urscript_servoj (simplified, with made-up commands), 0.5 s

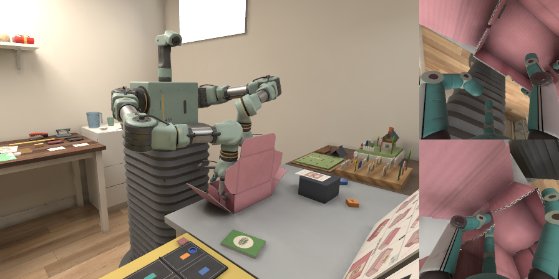R joints 79 23 -88 93 -129 106 108, 487 -72 838, -9 4 -100, -30 95 6, 59, tips 0 -5 142, 84 49 138, -9 6 145. L joints 101 20 -106 103 -104 100 18, 420 75 917, -19 10 -98, 84 -50 -21, 98, tips 0 79 149, 17 -9 108, -63 -37 148. Torso joints 333. Base. Camera 1033 -678 1236, -70 67 -22, 69 72 1
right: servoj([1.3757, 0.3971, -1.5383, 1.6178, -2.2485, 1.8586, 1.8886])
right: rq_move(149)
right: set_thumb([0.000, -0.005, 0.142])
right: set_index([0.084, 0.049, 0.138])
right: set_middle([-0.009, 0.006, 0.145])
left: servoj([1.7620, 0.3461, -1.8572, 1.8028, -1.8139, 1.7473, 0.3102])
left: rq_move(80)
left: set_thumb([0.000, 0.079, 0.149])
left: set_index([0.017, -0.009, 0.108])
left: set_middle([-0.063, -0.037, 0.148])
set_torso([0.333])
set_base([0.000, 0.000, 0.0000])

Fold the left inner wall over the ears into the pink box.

right: servoj([1.3664, 0.3948, -1.5457, 1.6111, -2.2626, 1.8470, 1.8921])
right: rq_move(175)
right: set_thumb([0.000, 0.001, 0.140])
right: set_index([0.072, 0.044, 0.146])
right: set_middle([0.001, -0.001, 0.140])
left: servoj([1.7992, 0.7743, -1.7868, 1.9777, -1.9065, 1.5616, 0.2965])
left: rq_move(79)
left: set_thumb([0.000, 0.078, 0.148])
left: set_middle([-0.064, -0.037, 0.147])
